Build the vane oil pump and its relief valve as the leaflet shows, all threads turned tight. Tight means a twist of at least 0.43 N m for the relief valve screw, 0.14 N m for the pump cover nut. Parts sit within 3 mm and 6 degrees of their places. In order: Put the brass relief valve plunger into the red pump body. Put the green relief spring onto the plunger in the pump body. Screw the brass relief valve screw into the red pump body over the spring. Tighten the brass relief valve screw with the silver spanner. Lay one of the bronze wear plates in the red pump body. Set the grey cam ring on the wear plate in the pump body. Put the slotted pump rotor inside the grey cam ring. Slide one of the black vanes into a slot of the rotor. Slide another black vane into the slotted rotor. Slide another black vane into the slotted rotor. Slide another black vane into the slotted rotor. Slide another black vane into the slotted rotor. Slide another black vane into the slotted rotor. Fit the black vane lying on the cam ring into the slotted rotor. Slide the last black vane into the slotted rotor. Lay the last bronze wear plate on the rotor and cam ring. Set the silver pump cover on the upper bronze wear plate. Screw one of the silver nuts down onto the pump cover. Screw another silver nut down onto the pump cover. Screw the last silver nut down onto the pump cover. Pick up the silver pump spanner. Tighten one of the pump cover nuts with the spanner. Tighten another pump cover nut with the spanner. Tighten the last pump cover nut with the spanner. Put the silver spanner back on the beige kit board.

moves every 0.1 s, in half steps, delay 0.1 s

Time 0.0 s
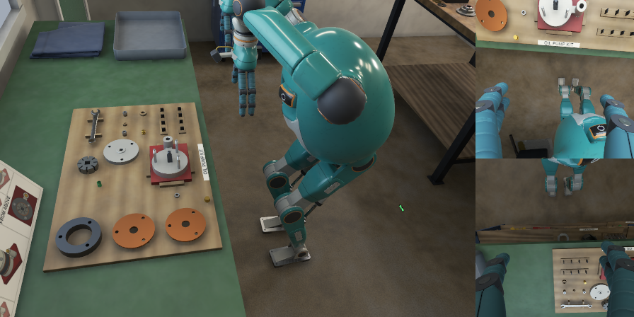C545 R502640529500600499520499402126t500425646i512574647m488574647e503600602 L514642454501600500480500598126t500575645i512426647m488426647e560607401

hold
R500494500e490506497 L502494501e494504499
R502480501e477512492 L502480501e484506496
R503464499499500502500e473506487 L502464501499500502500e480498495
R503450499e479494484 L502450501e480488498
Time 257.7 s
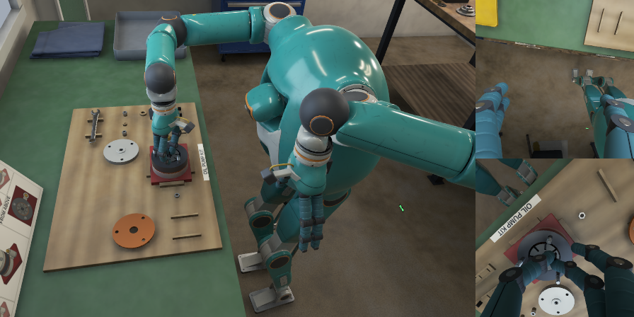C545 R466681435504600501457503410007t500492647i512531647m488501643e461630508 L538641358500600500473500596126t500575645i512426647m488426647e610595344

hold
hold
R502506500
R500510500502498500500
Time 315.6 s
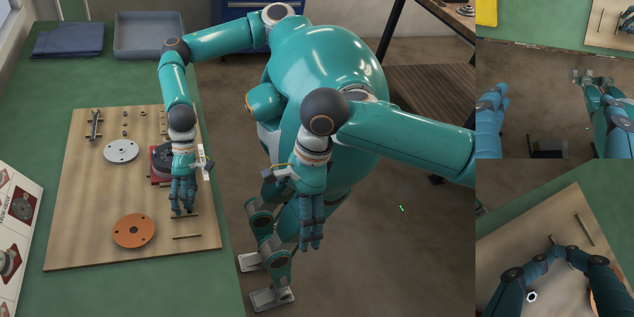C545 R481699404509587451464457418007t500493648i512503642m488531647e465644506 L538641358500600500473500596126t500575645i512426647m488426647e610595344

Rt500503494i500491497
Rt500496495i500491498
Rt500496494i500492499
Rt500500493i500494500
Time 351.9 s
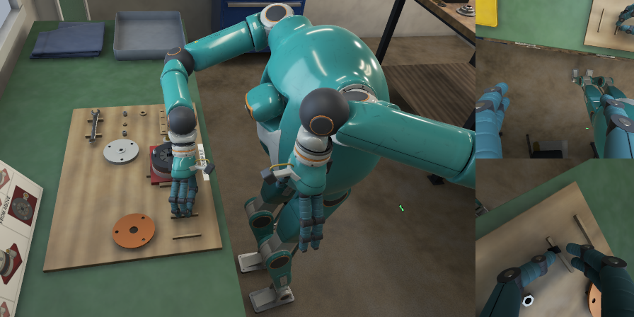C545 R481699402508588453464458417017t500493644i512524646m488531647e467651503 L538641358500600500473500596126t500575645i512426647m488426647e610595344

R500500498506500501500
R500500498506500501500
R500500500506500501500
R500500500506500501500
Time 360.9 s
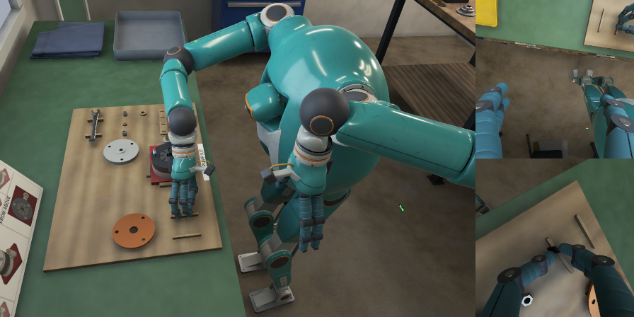C545 R481699402508589454464460416011t500493645i512512647m488531647e467650502 L538641358500600500473500596126t500575645i512426647m488426647e610595344

hold
hold
hold
R500500502i500498499
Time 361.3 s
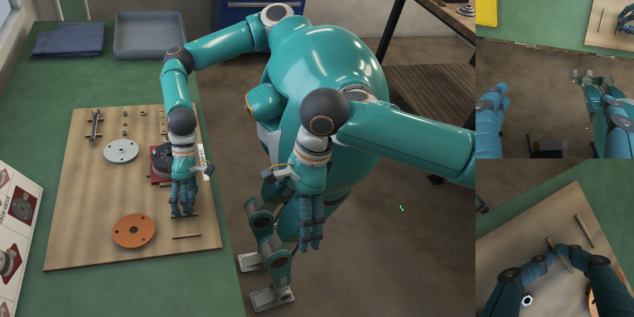C545 R481699402508589454464460416010t500493645i512509647m488531647e467650502 L538641358500600500473500596126t500575645i512426647m488426647e610595344

R499500504i500497499
R499500504
R499500504i500496499
R499500504t500500499i500497499
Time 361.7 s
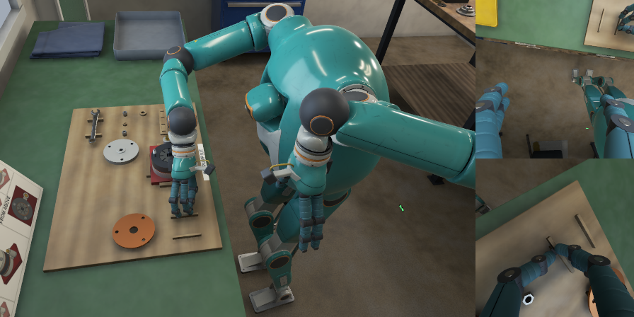C545 R481699402508589454464460416009t500493645i512508646m488531647e467650503 L538641358500600500473500596126t500575645i512426647m488426647e610595344

R499500506
Rt500500499i500499499
Ri500501500
Rt500500501i500502500
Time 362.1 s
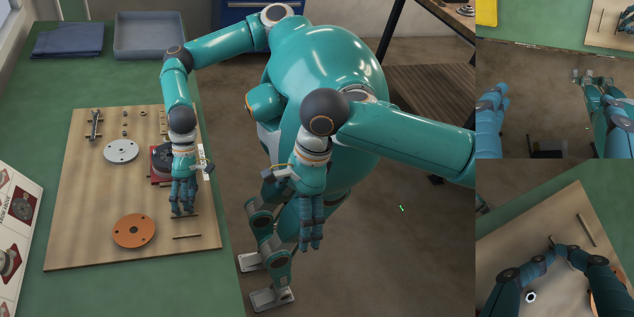C545 R481699403508589454464460416009t500492644i512506646m488531647e467650504 L538641358500600500473500596126t500575645i512426647m488426647e610595344

Rt500501501i500503501
Ri500502501
Ri500500501
Ri500499500
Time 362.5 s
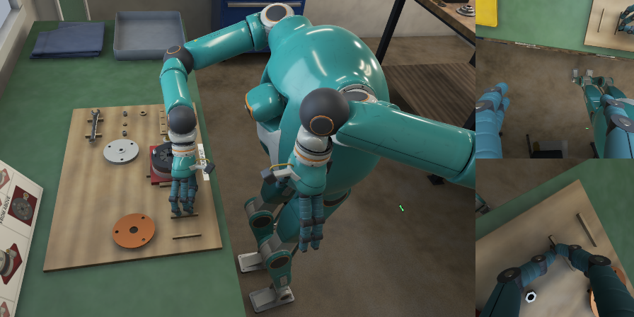C545 R481699403508589454464460416010t500493645i512509647m488531647e467650504 L538641357500600500473500596126t500575645i512426647m488426647e610595344

Ri500497499
Ri500493496
Ri500495497
Rt500500499i500494495
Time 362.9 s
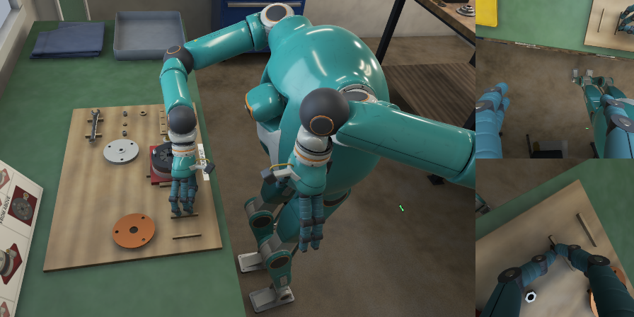C545 R481699403508589454464460416009t500493645i512506646m488531647e467650504 L538641357500600500473500596126t500575645i512426647m488426647e610595344

Ri500494495
Rt500501498i500493495
Rt500502498i500494497
Rt500504498i500495499
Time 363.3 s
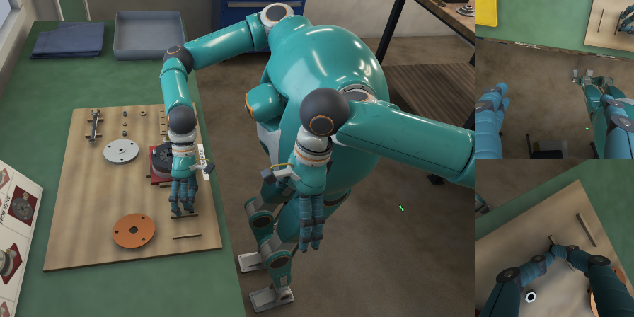C545 R481699403508589454464460416009t500491644i512503642m488531647e467650504 L538641357500600500473500596126t500575645i512426647m488426647e610595344

Rt500505499i500496501
Rt500506499i500498502
hold
hold
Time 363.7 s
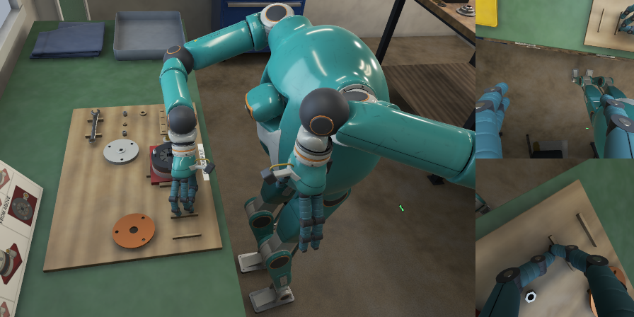C545 R481699403508589454464460416008t500492645i512504645m488531647e467650504 L538641358500600500473500596126t500575645i512426647m488426647e610595344

R500496502
R500492502
R499488504502500500500
R499486504508500501500
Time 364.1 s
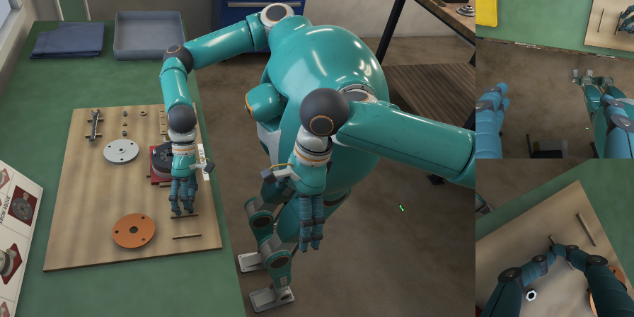C545 R481698404508589455464460416007t500493645i512505646m488531647e466649504 L538641358500600500473500596126t500575645i512426647m488426647e610595344

R499484506518502503500
R499480506528504504500
R499480506532504505500
R499480506532504505500
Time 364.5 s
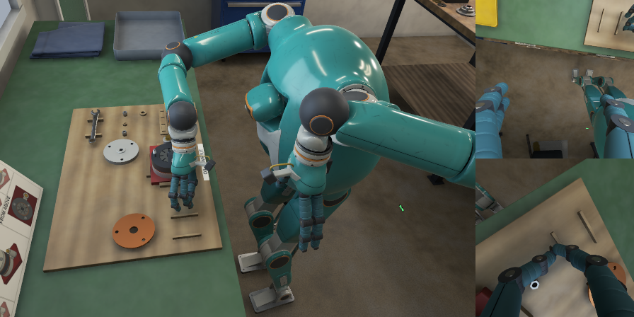C545 R480695405505595468463472411007t500493645i512505646m488531647e467641496 L538641358500600500473500596126t500575645i512426647m488426647e610595344

R499480506530504505500
R499480506530504505500
R499480506532502505500
R499480504530502505500
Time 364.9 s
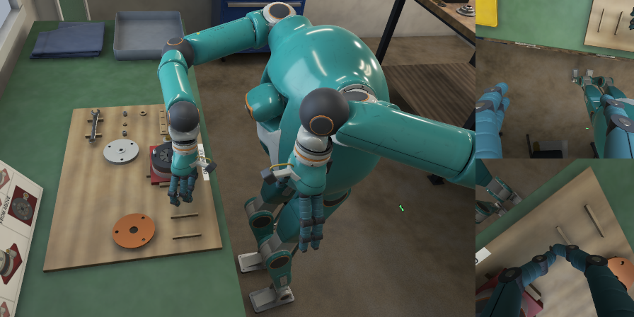C545 R480690407501599490461491408007t500493645i512505646m488531647e470634485 L538641358500600500473500596126t500575645i512426647m488426647e610595344

R500488502518502503500
R502496502
R500500502
hold
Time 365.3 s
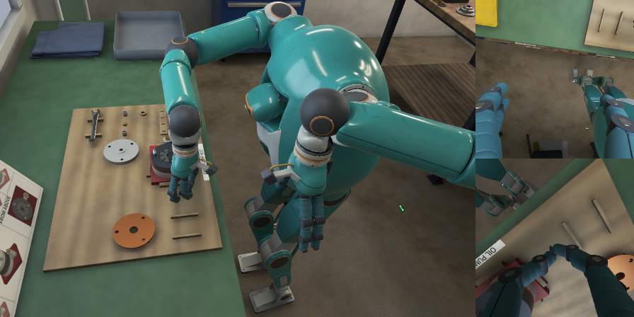C545 R480688408500600501461501408007t500493645i512505646m488531647e472631481 L538641357500600500473500596126t500575645i512426647m488426647e610595344

R497494504
R489468531498504500500
R480442562496510499500e463470567
R473436581494512499500
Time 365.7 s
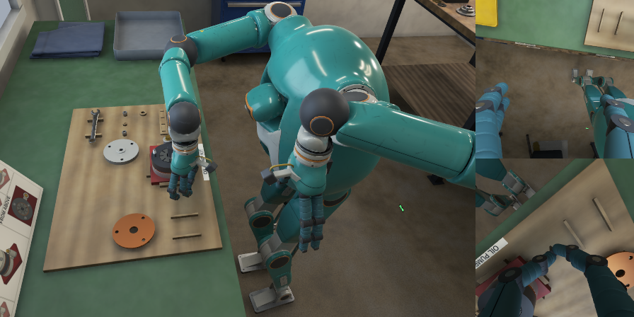C545 R479684412499600500459500409007t500493645i512505646m488531647e468628488 L538641357500600500473500596126t500575645i512426647m488426647e610595344

R472448587492512499500
R471472595492514497500
R468492598492516497500
R473500585494514497500
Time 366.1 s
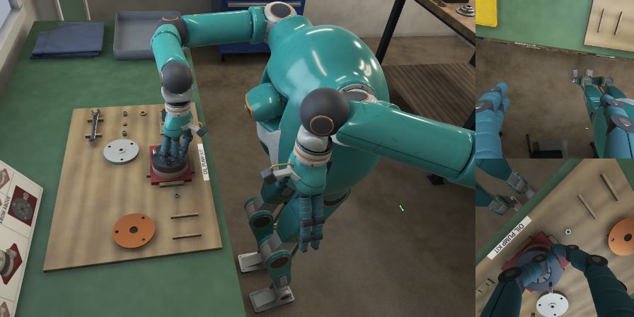C545 R472675431500600494450495414007t500493645i512505646m488531647e461627511 L538641357500600500473500596126t500575645i512426647m488426647e611595344

R480502564496510499500
R488512539
R493524519
R497532506
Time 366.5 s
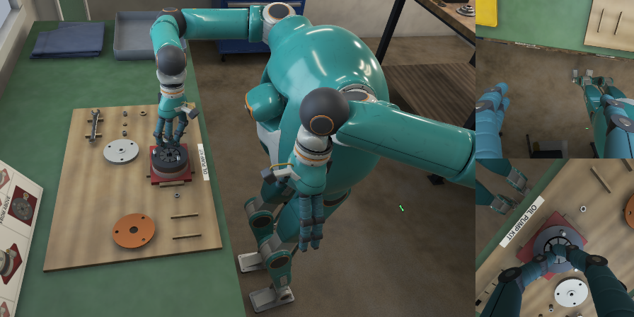C545 R469676443500600491445492417007t500493645i512505646m488531647e460629522 L538641358500600500473500596126t500575645i512426647m488426647e611595344

R500534502
R500524500
hold
R500502498
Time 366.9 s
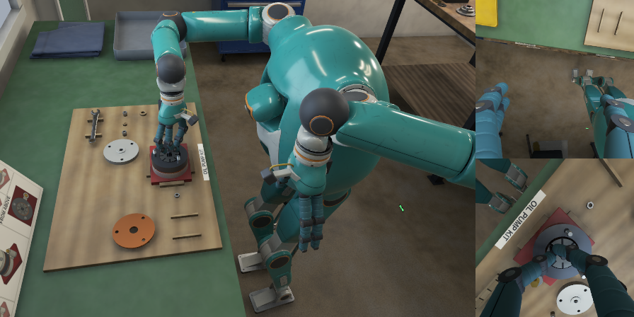C545 R468682444500600491445493417007t500493645i512505646m488531647e460632522 L538641358500600500473500596126t500575645i512426647m488426647e610595344

hold
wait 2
R500504500500500498500
R500508500
R500510500500500498500
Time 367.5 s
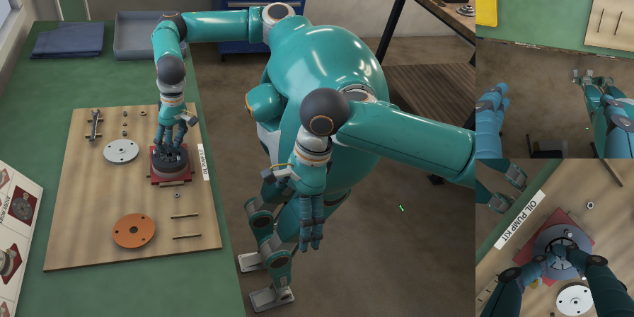C545 R468683444501600491444493417007t500493645i512505646m488531647e460633522 L538641358500600500473500596126t500575645i512426647m488426647e610595344

R500508500
R500506500
R500506500
hold
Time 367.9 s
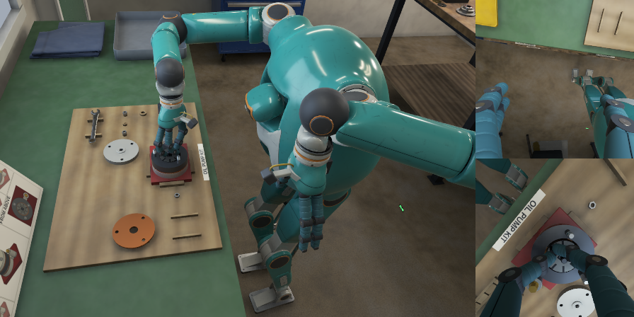C545 R468685444501600491445494417007t500493645i512505646m488531647e460634522 L538641358500600500473500596126t500575645i512426647m488426647e610595344

hold
hold
R500502502
hold
hold
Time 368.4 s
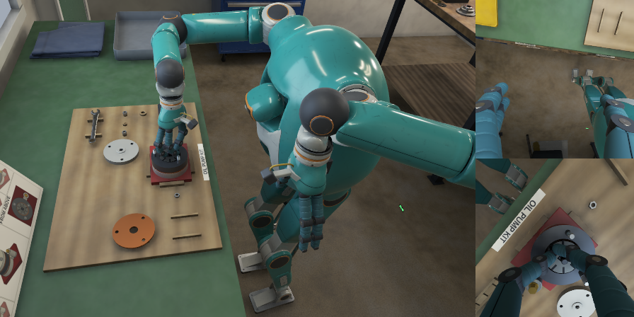C545 R468685444501600491445494417007t500493645i512505646m488531647e460634523 L538641357500600500473500596126t500575645i512426647m488426647e610595344

hold
Rt500487501i500511502
Rt500486500i500513502
Rt500487499
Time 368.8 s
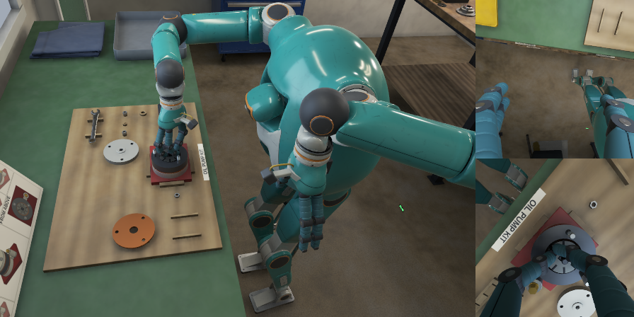C545 R468685444501600491445494417013t500489645i512508647m488531647e460634523 L538641357500600500473500596126t500575645i512426647m488426647e610595344

Rt500494500i500506500
Rt500501501i500499499
Rt500504501i500497499
Ri500496499
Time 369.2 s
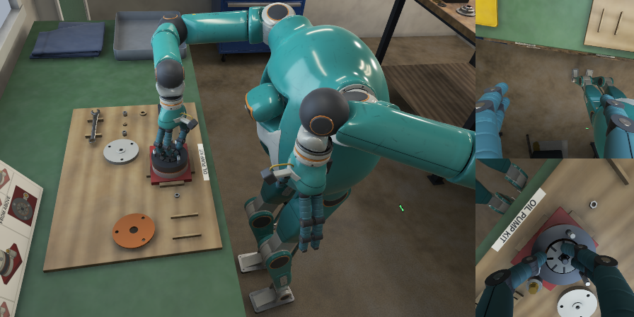C545 R468685444501600491445494417024t500482646i512515647m488531647e460634523 L538641358500600500473500596126t500575645i512426647m488426647e610595344

Rt500506500
Rt500504500
hold
Rt500499500
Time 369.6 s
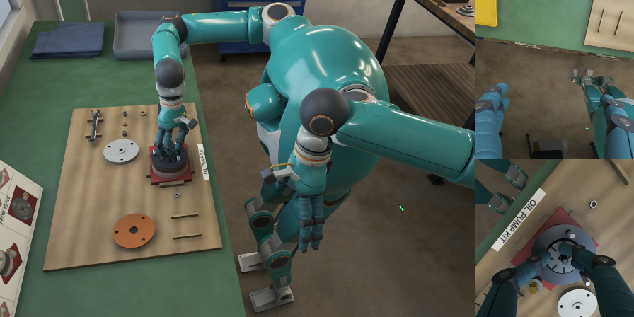C545 R468685444501600491444494417019t500486646i512513646m488531647e460634523 L538641358500600500473500596126t500575645i512426647m488426647e610595344

Rt500498500
R500498500
R500482500
R500464500t500499500e498472500
R502454500
R502456500
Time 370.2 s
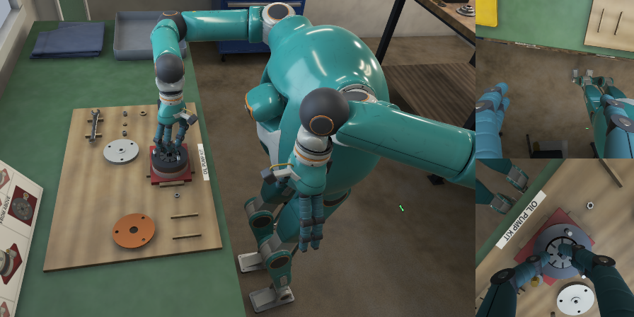C545 R469679444501600491445494417020t500484646i512513646m488531647e460629522 L538641357500600500473500596126t500575645i512426647m488426647e611595344

R500474500
R498492500
hold
hold
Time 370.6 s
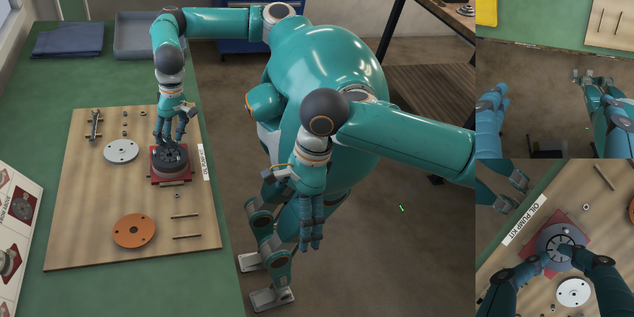C545 R468676444502600491444494417020t500484646i512513646m488531647e460628522 L538641358500600500473500596126t500575645i512426647m488426647e610595344

Ri500510500m500492500
Ri500512500m500488501
Ri500512500m500488501
Ri500512500m500488500
Rm500491499
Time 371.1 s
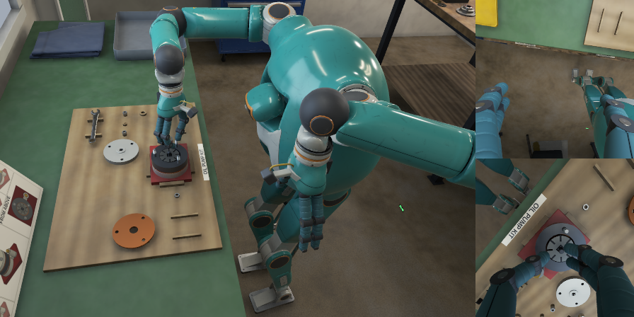C545 R468676444501600491444494417021t500484646i512524646m488521648e460628522 L538641358500600500473500596126t500575645i512426647m488426647e610595344

hold
hold
hold
hold
R499500546502470500500
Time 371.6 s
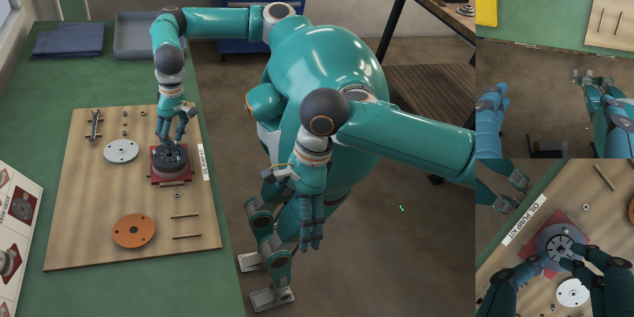C545 R468676444501600491444494417021t500484646i512531647m488514647e460628522 L538641357500600500473500596126t500575645i512426647m488426647e610595344

R495504594504438501500
R494510614504426503500
R495516613504424503500
R495522611504424503500
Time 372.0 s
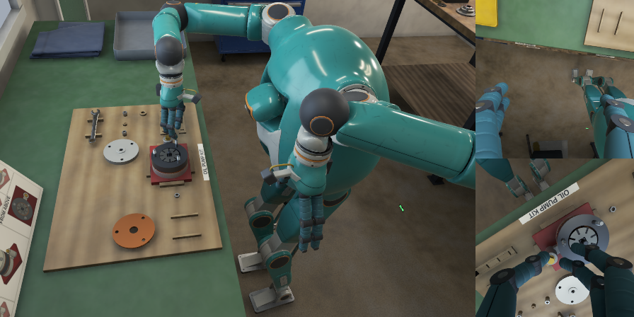C545 R468677463503600494484495401021t500484646i512531647m488513647e462628542 L538641358500600500473500596126t500575645i512426647m488426647e611595344

R496528607504426503500
R495534609504426503500
R495534609504428503500
R495534609501428504500
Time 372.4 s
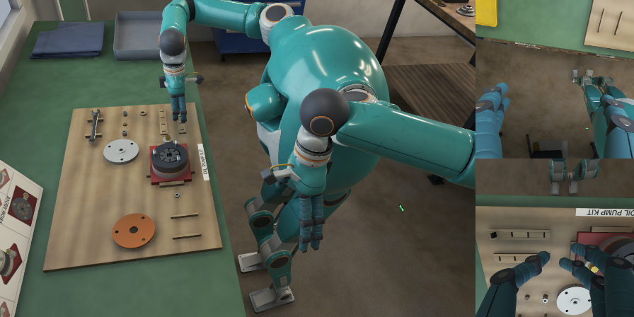C545 R467683486502600498538498407021t500484646i512531647m488513647e471629564 L538641357500600500473500596126t500575645i512426647m488426647e611595344

R496534607501428504500e564476593
R496536603501428504500e570470586
R498534593502436502500
R497520558502460502500
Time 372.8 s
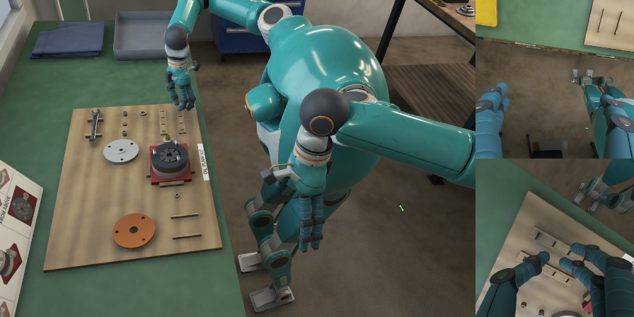C545 R466691509500600500579500438021t500484646i512531647m488513647e485623582 L538641358500600500473500596126t500575645i512426647m488426647e611595344

R499508520
hold
R500500498500500500500
hold
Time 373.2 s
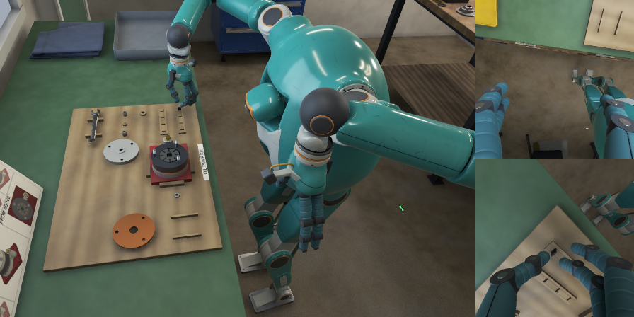C545 R465692514499600500585501448021t500484646i512531647m488513647e487622584 L538641357500600500473500596126t500575645i512426647m488426647e610595344

R500502500
R498514500500498500500
R498526500500494500500
R500528500
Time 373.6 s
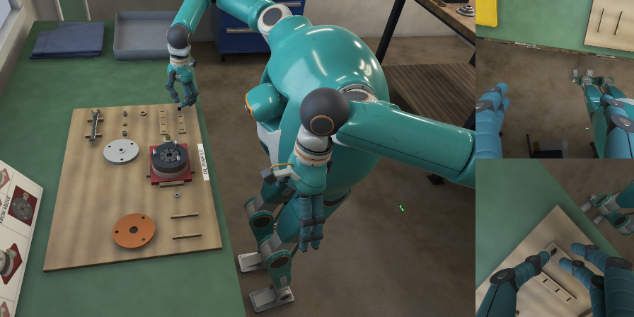C545 R465694514499600500586501449021t500484646i512531647m488513647e487624584 L538641357500600500473500596126t500575645i512426647m488426647e610595344

R500524500
R500514500
R500506500
hold
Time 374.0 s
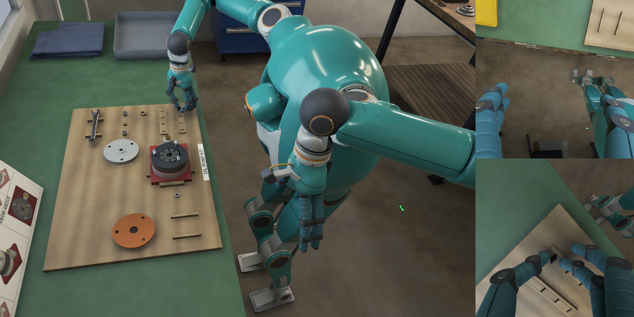C545 R465698514499600500587501451020t500484645i512531647m488513646e487626584 L538641358500600500473500596126t500575645i512426647m488426647e610595344

hold
Rt500513498m500484494
Rt500514498
Rm500486495
hold
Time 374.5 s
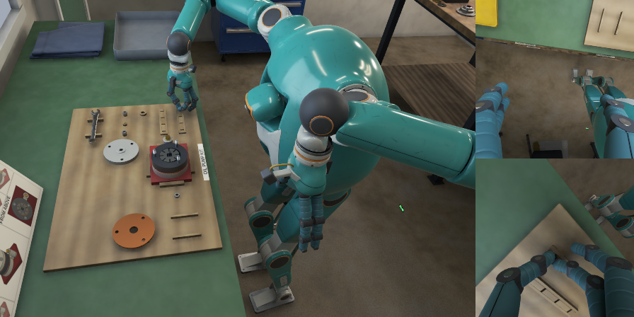C545 R465698514499600500587501451007t500493645i512531647m488504644e487626584 L538641358500600500473500596126t500575645i512426647m488426647e610595344

Rt500505499
Rm501494497
Rt500504499m501494497
Rm501494497
Rm501494498
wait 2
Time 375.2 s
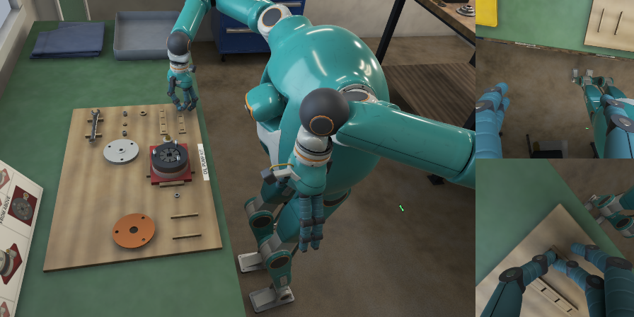C545 R465698514498600500587501450007t500493646i512531647m488504644e487626584 L538641358500600500473500596126t500575645i512426647m488426647e610595344

R502488500
R501474494
R501464466
R504460436
